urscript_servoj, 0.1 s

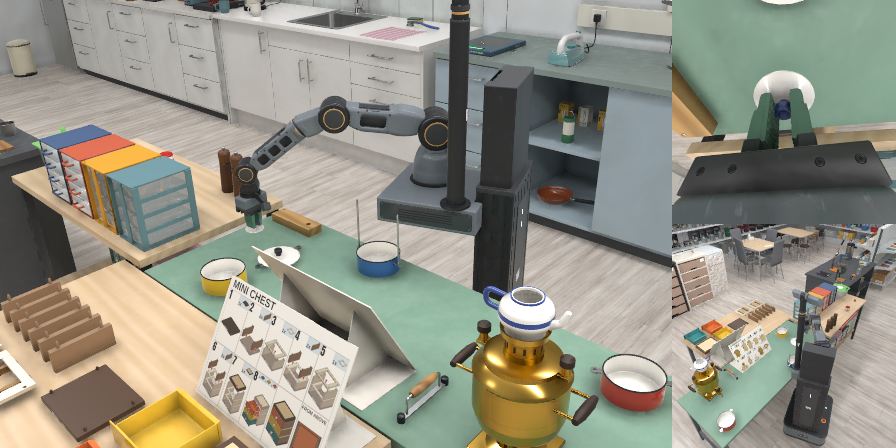R joints -24 73 54 -1 53 -138, 608 244 801, 0 -1 -100, 29 96 -1, 16. Torso joints 539. Base. Camera -593 1935 1816, 42 -79 -45, -90 -44 -6
servoj([-0.4215, 1.2693, 0.9456, -0.0107, 0.9274, -2.4156])
rq_move(212)
set_torso([0.539])
set_base([0.000, 0.000, 0.0000])

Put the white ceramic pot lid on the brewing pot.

servoj([-0.4214, 1.2490, 0.9770, -0.0108, 0.9162, -2.4155])
rq_move(255)
set_base([0.000, 0.000, -0.0004])
